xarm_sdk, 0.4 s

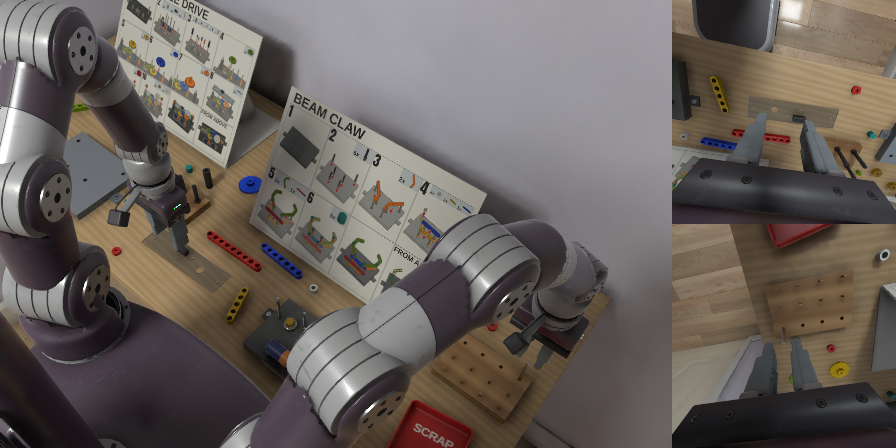R 503 -313 112, -1 0 -100, 0 100 0, 22. L 289 298 133, -1 0 -100, 0 100 0, 45. Base. Camera -68 -377 1029, 49 40 -78, 64 -77 0
right.set_servo_cartesian([503.2, -312.9, 112.4, 179.7, -0.5, 179.7])
right.set_gripper_position(196)
left.set_servo_cartesian([288.9, 297.8, 132.5, -179.8, -0.5, -179.8])
left.set_gripper_position(406)
base.move(0.0, 0.0, 0.0)

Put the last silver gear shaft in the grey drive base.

right.set_servo_cartesian([502.8, -312.8, 104.0, 180.1, -0.1, 179.7])
left.set_servo_cartesian([288.7, 298.2, 132.4, -179.7, -0.6, -179.8])
